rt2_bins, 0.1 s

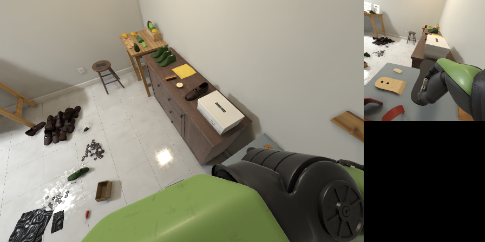R 20 -533 138, 2 37 -93, 100 -1 2, 17, tips 15 24 124, 15 69 125, 6 45 63, -10 43 56. Base. Head -22 58. Camera 114 -27 857, 49 -20 -85, -38 -93 0

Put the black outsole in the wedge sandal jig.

0 128 128 129 129 128 128 249 128 128 128 128 128 128 128 128 128 128 128 128 128 128 128 128 128
